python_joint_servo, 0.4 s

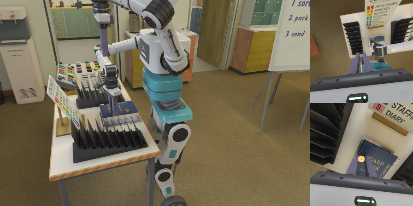R joints 77 10 -94 106 -103 87 77, 333 25 880, 0 0 -100, 35 -94 0, 24. L joints 150 31 -111 95 -40 100 -118, 361 146 1267, 0 0 -100, 6 -100 0, 14. Torso joints 400. Base. Camera 425 1107 1540, -26 -83 -49, -96 29 3
right.servo_j([1.352, 0.173, -1.643, 1.852, -1.806, 1.527, 1.338])
right.gripper.move(0.024)
left.servo_j([2.610, 0.548, -1.937, 1.653, -0.705, 1.751, -2.064])
left.gripper.move(0.014)
torso.move(0.400)
base.move(0.000, 0.000, 0.000)

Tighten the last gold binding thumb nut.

right.servo_j([1.281, 0.175, -1.577, 1.851, -1.857, 1.597, 2.205])
right.gripper.move(0.000)
